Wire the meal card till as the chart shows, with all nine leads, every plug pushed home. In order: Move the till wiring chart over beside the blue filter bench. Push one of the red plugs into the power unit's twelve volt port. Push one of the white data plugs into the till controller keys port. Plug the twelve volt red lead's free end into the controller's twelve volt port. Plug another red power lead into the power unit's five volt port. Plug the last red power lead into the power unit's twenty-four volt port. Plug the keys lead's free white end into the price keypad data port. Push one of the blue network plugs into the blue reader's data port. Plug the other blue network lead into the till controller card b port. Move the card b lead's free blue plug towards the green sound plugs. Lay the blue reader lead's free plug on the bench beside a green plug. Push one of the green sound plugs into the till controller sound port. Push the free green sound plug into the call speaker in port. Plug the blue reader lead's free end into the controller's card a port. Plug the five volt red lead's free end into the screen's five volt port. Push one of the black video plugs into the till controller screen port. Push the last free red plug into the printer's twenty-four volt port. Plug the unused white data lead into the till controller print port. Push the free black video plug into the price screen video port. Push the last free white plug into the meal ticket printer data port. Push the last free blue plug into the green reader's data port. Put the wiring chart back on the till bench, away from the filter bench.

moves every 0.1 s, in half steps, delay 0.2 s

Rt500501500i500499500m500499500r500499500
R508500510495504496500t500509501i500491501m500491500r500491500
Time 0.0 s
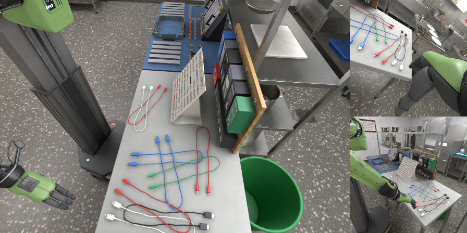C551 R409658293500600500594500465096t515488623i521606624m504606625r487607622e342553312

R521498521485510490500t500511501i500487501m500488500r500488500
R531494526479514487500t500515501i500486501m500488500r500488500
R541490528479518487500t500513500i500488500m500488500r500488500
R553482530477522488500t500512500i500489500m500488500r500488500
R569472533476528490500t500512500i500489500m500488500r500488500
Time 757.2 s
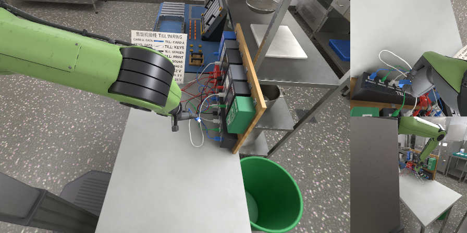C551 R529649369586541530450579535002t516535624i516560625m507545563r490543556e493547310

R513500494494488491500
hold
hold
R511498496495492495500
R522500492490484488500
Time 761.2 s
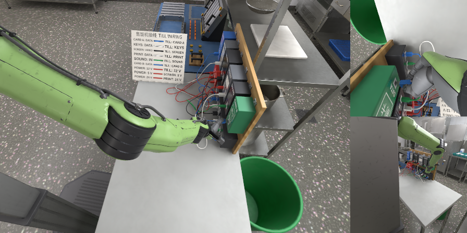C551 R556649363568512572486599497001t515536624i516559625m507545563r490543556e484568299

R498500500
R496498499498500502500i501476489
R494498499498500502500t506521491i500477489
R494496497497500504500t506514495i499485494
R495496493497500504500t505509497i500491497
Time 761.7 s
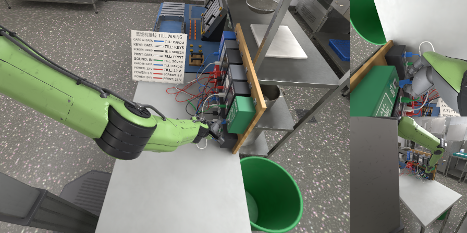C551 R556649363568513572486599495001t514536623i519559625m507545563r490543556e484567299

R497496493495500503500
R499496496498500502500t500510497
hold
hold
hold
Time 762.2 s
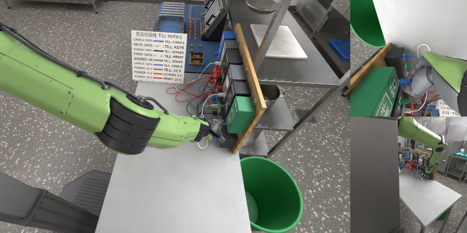C551 R555648362568517572483598493002t518535624i516559625m507545563r490543556e486563299

R497500504495504493500
R495498507490506488500
R494498509489508486500
R497498507491508486500
R497500504494504491500
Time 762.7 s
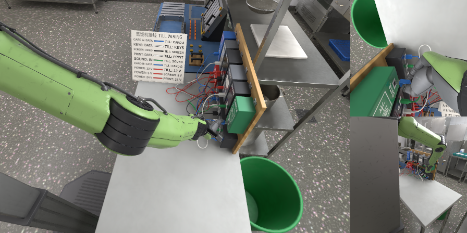C551 R555648362571516569489599489002t518535624i516559625m507545563r490543556e485564299

Rt499510497
hold
hold
hold
hold
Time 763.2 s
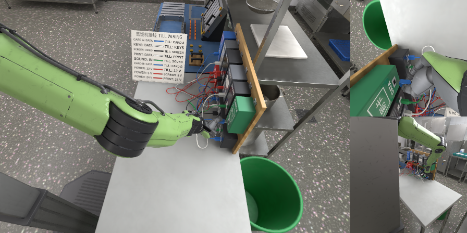C551 R555648363574514566494599485002t517535624i516559625m507545563r490543556e485565299

R500498502504506503500
R502500502507510503500
R504500501506508503500
R504500499504502501500
R506500499
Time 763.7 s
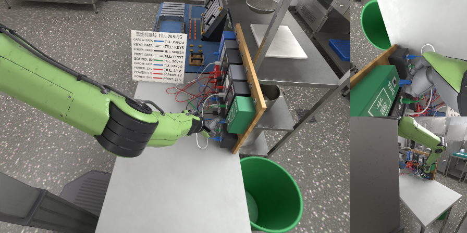C551 R555648363576513564493599489002t516535624i516559625m507545563r490543556e485566299

R507500497
R504500499
hold
hold
R504502501500500498500
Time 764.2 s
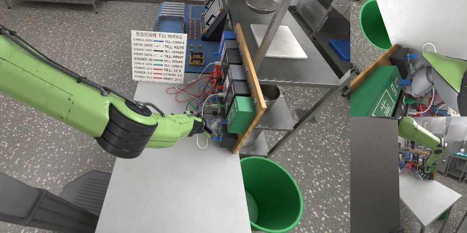C551 R556648363576512563492599491002t516535624i516559625m507545563r490543556e484567299

R508504500502500498500
R508502500502500498500
R511500498t501513495i502487495
R515500499500500498500t502516495i503484494
R515500499500500498500t503518493i503481492
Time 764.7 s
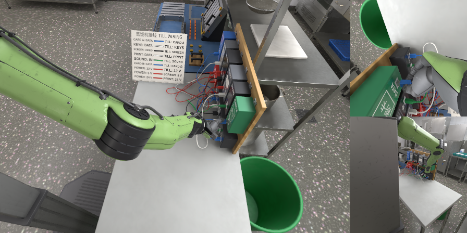C551 R557649363576510564493599492002t515535624i516559625m507545563r490543556e483569299

R515498499500500498500t504519493i504478491
R517498497t505522491i504476489
Rt505523490i505474488
R513498498
Rt505522491
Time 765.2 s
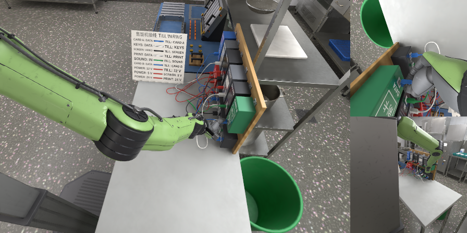C551 R559649363576509564494600493000t514537623i518560625m507545563r490543556e483571300

hold
Rt507526488i505471485
R513498498t508529486i506468483
R515498499500502498500i506468483
R516498499i506467482
R519498498
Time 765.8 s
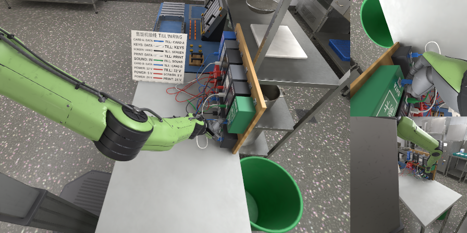C551 R559648363576508564495600494000t513538623i516560625m507545563r490543556e483571300

R519498498498500498500t509529486i507468483
Rt506530485
hold
hold
R519498498t507531484i507466482
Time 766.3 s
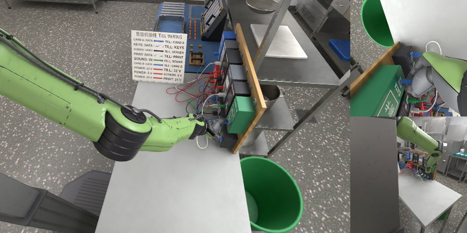C551 R559648363576508564495600494000t512538622i516560625m507545563r490543556e482572300

R521498498500502498500
R523498496
R525498497
R525498497
R525498497498502498500
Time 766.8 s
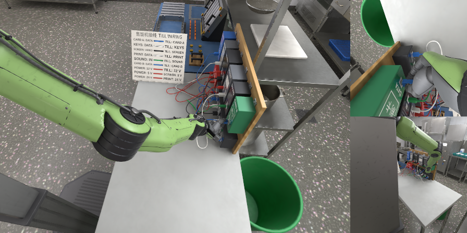C551 R560648363576507564495600495000t511539622i515561625m507545563r490543556e482573301

hold
hold
R523498496
R524496494
R524494492
R524494492
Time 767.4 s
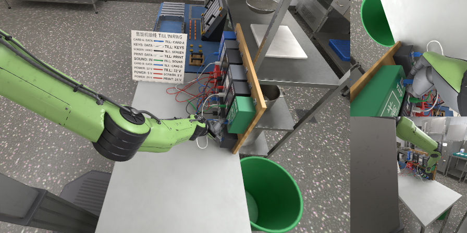C551 R560648362576506564495600495000t509540622i515561625m507545563r490543556e482573301

R524494492496502497500
hold
hold
R508502500t510526488i507466483
R497508504496502499500t507518493i504475490
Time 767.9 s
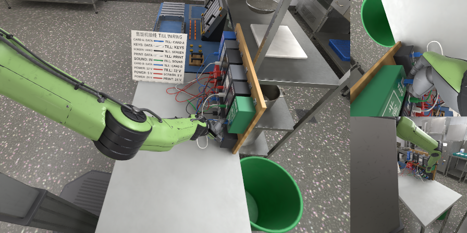C551 R561648362576507565495600495000t508540621i515562625m507545563r490543556e482572301

R497508504t501507498i501492498
Rt497501499i497502500
R505504497t496501499i492504500
Rt499500499i498505500
Rt500499499i498505500
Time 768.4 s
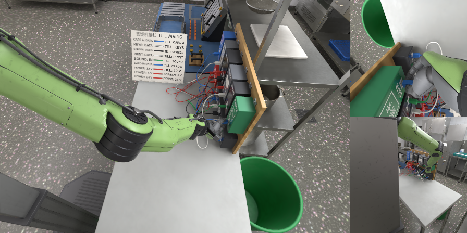C551 R560649362577508564495600493003t509536622i517562626m507545563r490543556e482572300

Ri499502500
Rt500501499
R496500501t500502499
R485500503498500502500
R473500503495500503500
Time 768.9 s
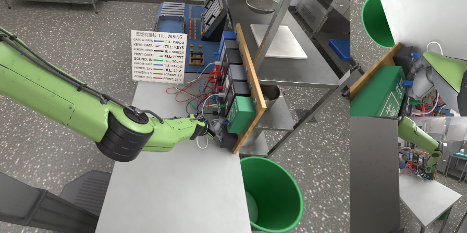C551 R560649363577508564495600493007t509533622i515566626m507545563r490543556e482572300

R471498504495502505500t499503499
R475498503
R485500501t501500500m500500501r500500501
Rt504495502m500499505r500498505
R500498502500500500500t505494503m500498507r500497506
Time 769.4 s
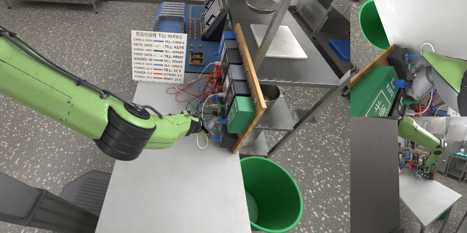C551 R554649363577512563492599490005t508535621i515566626m507545563r490543556e484568299

Rt505497503i500495500m499499510r500498509
Rt503501502i500494500
Rt502504501i500494500
Rt501505500i501494500
Rt501506500i501494500
